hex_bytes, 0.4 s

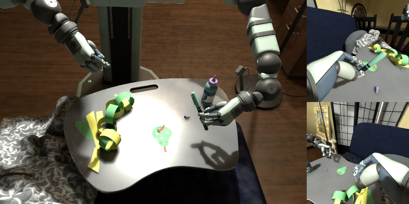R -94 491 552, 65 74 17, 28 -2 -96, 0, tips 18 37 67, 15 40 104, 6 36 63, -9 34 56. L 197 630 505, -72 62 31, 43 5 90, 7, tips 11 -28 105, 20 -46 105, 5 -49 105, -9 -37 47. Camera 932, 5 75 65, 100 -7 0

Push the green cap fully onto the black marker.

7CE8037D17EE802809FFF80080080080080080080080080080080080080F7F98168528F37B1FFF800800800800800800800800800800800800
